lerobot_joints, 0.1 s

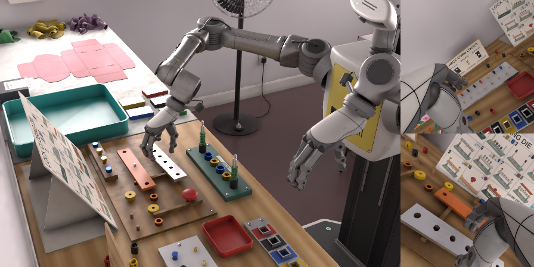R joints 74 71 -71 101 -112 56 -128, 658 -239 41, 1 6 -100, 100 7 1, 54, tips 13 15 134, 26 86 135, 7 86 135, -11 43 71. L joints 76 93 -38 134 90 -87 63, 518 319 296, 0 0 -100, -100 0 0, 104, tips 9 10 133, 25 -112 135, 7 -113 135, -11 -113 131. Torso joints 572. Base. Camera 1088 926 882, -37 -76 -53, -90 44 0
{"right_j1.pos": 74.4, "right_j2.pos": 70.6, "right_j3.pos": -71.1, "right_j4.pos": 100.7, "right_j5.pos": -112.3, "right_j6.pos": 56.3, "right_j7.pos": -128.4, "right_grip.pos": 52, "right_thumb_x.pos": 12.8, "right_thumb_y.pos": 15.4, "right_thumb_z.pos": 134.2, "right_index_x.pos": 25.7, "right_index_y.pos": 86.0, "right_index_z.pos": 135.5, "right_middle_x.pos": 7.2, "right_middle_y.pos": 85.7, "right_middle_z.pos": 135.1, "right_ring_x.pos": -10.5, "right_ring_y.pos": 43.3, "right_ring_z.pos": 71.3, "left_j1.pos": 76.0, "left_j2.pos": 92.7, "left_j3.pos": -38.2, "left_j4.pos": 133.7, "left_j5.pos": 90.2, "left_j6.pos": -87.4, "left_j7.pos": 63.1, "left_grip.pos": 100, "left_thumb_x.pos": 8.8, "left_thumb_y.pos": 9.9, "left_thumb_z.pos": 133.1, "left_index_x.pos": 24.9, "left_index_y.pos": -112.5, "left_index_z.pos": 134.8, "left_middle_x.pos": 6.5, "left_middle_y.pos": -112.6, "left_middle_z.pos": 135.3, "left_ring_x.pos": -11.4, "left_ring_y.pos": -113.1, "left_ring_z.pos": 131.3, "t1.pos": 572.1, "forward.pos": 0.0, "left.pos": 0.0, "turn_left.pos": 0.0}

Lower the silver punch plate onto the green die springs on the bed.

{"right_j1.pos": 74.2, "right_j2.pos": 70.4, "right_j3.pos": -71.2, "right_j4.pos": 100.7, "right_j5.pos": -112.5, "right_j6.pos": 56.2, "right_j7.pos": -128.2, "right_grip.pos": 52, "right_thumb_x.pos": 13.1, "right_thumb_y.pos": 17.0, "right_thumb_z.pos": 134.2, "right_index_x.pos": 25.7, "right_index_y.pos": 85.7, "right_index_z.pos": 135.5, "right_middle_x.pos": 7.2, "right_middle_y.pos": 84.7, "right_middle_z.pos": 135.1, "right_ring_x.pos": -10.6, "right_ring_y.pos": 43.3, "right_ring_z.pos": 71.4, "left_j1.pos": 76.0, "left_j2.pos": 92.6, "left_j3.pos": -38.2, "left_j4.pos": 133.7, "left_j5.pos": 90.2, "left_j6.pos": -87.4, "left_j7.pos": 63.1, "left_grip.pos": 100, "left_thumb_x.pos": 8.8, "left_thumb_y.pos": 9.9, "left_thumb_z.pos": 133.1, "left_index_x.pos": 24.9, "left_index_y.pos": -112.5, "left_index_z.pos": 134.8, "left_middle_x.pos": 6.5, "left_middle_y.pos": -112.6, "left_middle_z.pos": 135.3, "left_ring_x.pos": -11.4, "left_ring_y.pos": -113.1, "left_ring_z.pos": 131.3, "t1.pos": 572.0, "forward.pos": -0.1, "left.pos": 0.0, "turn_left.pos": 0.0}
